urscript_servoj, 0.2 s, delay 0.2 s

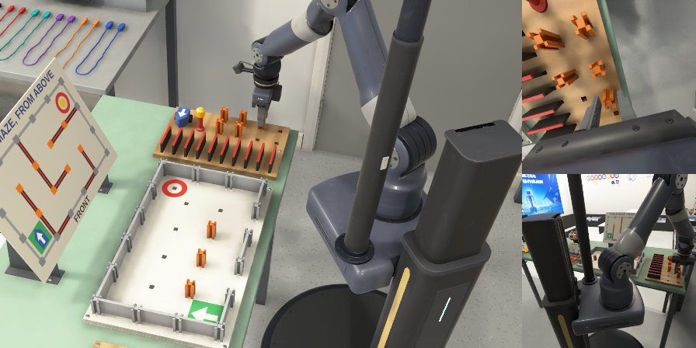R joints -22 46 90 0 44 -36, 481 169 36, 0 0 -100, 85 -53 0, 31. Torso joints 507. Base. Camera -840 743 1168, 67 -30 -68, -35 -94 7
servoj([-0.3817, 0.8005, 1.5676, -0.0014, 0.7759, -0.6244])
rq_move(182)
set_torso([0.507])
set_base([0.000, 0.000, 0.0000])

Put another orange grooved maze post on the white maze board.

servoj([-0.3812, 0.7994, 1.5721, 0.0010, 0.7673, -0.6269])
rq_move(252)
